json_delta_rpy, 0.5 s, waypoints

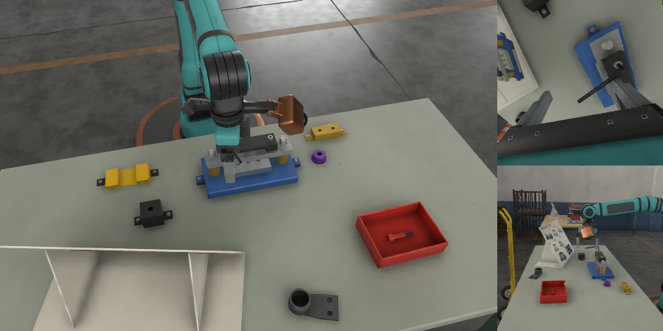R 704 -82 150, 0 0 -100, -92 40 0, 108. Base. Camera 1306 -264 810, -63 23 -74, 37 93 -3

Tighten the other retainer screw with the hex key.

{"arm": {"position": {"x": -55.7, "y": -51.9, "z": 0.0}, "rotation": {"roll": 0.0, "pitch": -0.2, "yaw": -19.4}}, "base": {"forward": 0.1, "left": 0.1, "turn_left": 0.0}}
